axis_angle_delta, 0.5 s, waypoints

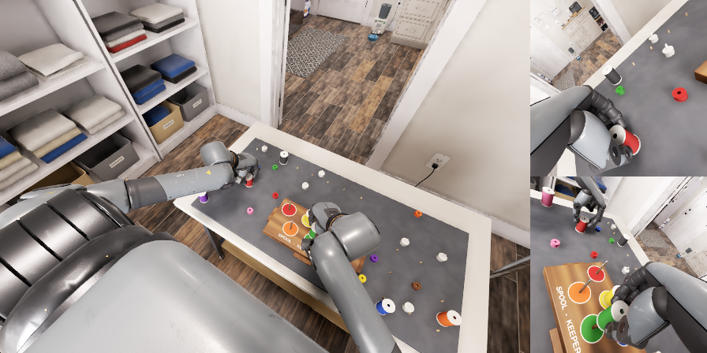R 418 70 124, -1 0 -100, 79 61 -1, 24, tips 16 26 124, 25 66 125, 6 66 124, -14 43 56. L 499 372 54, 0 0 -100, -99 12 -1, 25, tips 17 -26 123, 25 -66 124, 6 -67 124, -13 -41 58. Camera 112 41 724, 50 34 -80, 55 -83 0

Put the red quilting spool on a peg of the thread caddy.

right position: 0.1 -0.1 -2.8; gripper: 0.9; thumb: 0.3 1.1 -0.3; index: 0.0 -0.6 -0.2; middle: 0.0 -0.4 -0.1; ring: 0.0 0.0 0.0
left position: 0.0 0.0 0.0; gripper: 1.0; thumb: 0.1 -1.0 -0.2; index: -0.1 0.6 -0.2; middle: 0.0 0.5 -0.2; ring: 0.0 -0.1 -0.1
